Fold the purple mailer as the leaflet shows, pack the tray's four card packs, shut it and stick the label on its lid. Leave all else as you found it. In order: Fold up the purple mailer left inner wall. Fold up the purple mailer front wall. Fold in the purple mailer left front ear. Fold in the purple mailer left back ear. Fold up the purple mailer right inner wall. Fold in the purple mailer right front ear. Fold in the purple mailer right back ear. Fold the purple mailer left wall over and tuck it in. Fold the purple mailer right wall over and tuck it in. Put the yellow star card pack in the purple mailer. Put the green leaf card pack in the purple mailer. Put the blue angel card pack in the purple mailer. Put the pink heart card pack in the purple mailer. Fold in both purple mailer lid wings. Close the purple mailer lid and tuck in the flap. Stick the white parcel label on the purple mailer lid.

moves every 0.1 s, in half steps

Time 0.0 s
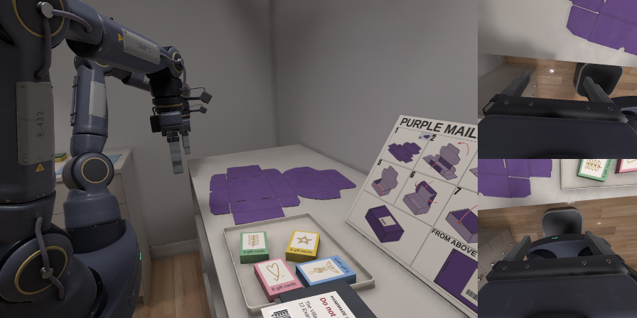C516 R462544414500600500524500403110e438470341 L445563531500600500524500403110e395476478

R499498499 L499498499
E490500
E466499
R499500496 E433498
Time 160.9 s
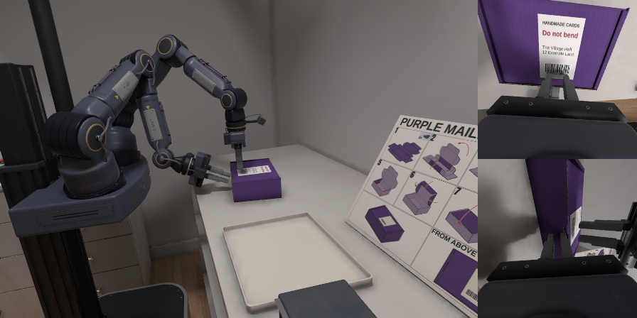C516 R488580486591540505540408502012e420481498 L498571486500600500505500400022e445468524

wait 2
R498500498 L500500498
hold
L498498498
L498498498
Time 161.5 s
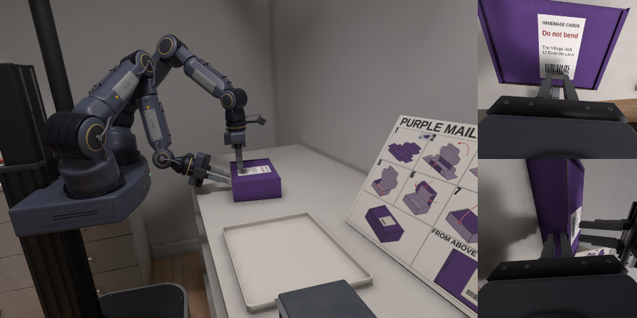C516 R488580486591540505540408502012e420481498 L498571486500600500505500400022e445468524

hold
L498498500500500500538
R486498498 L498472510
R466494496 L496432526
R458470488504502508500 L492424556
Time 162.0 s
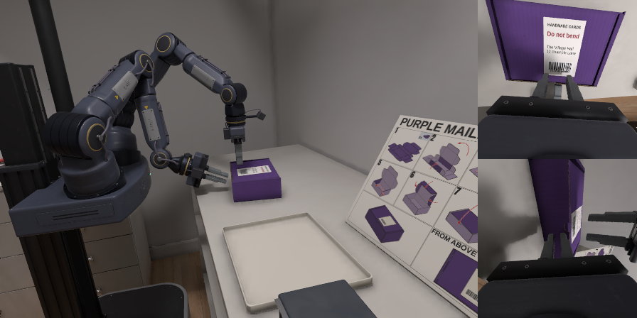C516 R485580485591540505540409502012e418481498 L498564489500600500505500400042e442465527

R466438478508508520500 L490448586
R486432456510510528500 L490470602
R500446432510510530540e532390374 L490476608
R510460416512512528540e539412366 L490480608
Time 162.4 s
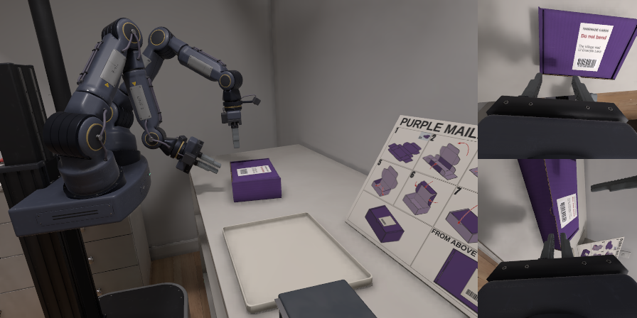C516 R481567476583556503556418493012e419457478 L496556510500600500505500400060e434458540

R514466410512512528540e531426358 L490480610
R514472410510510530540 L488480608
R516470408510512530533 L488478612
R514470408512512528500 L490482592
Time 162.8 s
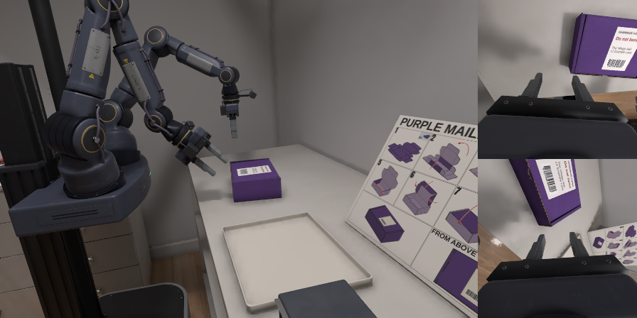C516 R484561457568573501572433481052e422443447 L494551534500600500505500400060e427456551

R514470410512512528500 L494486564
R512474422510510526500 L496492536
R508480450506506518500
R506488472502504508500 L498498502
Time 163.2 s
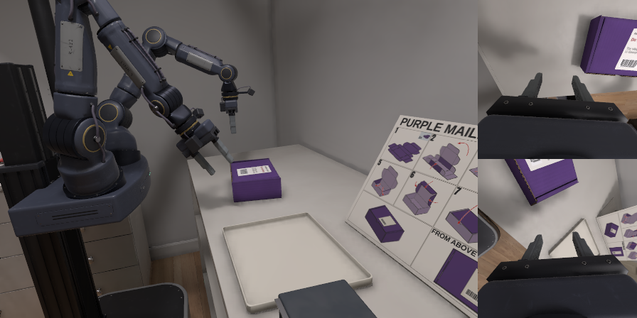C516 R487555441554584504581449471060e414439434 L493550544500600500505500400060e424455555

R502496490500502502500 L498498500
hold
hold
R498498500
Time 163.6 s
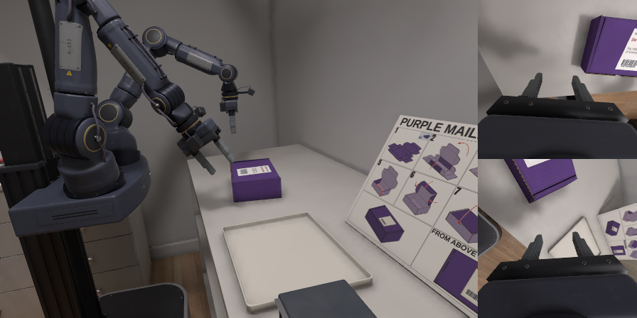C516 R487555439553585503582450471060e414439435 L493550544500600500505500400060e424455555

hold
hold
hold
hold
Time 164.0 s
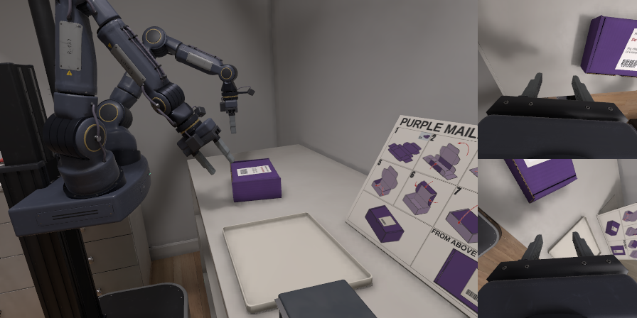C516 R487555439553585503581450471060e414439435 L493550544500600500505500400060e424455555

hold
hold
hold
hold
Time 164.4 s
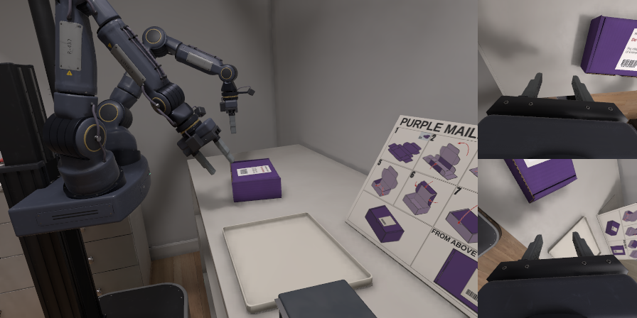C516 R487555439553585503581450471060e414439435 L493550544500600500505500400060e424455555

done
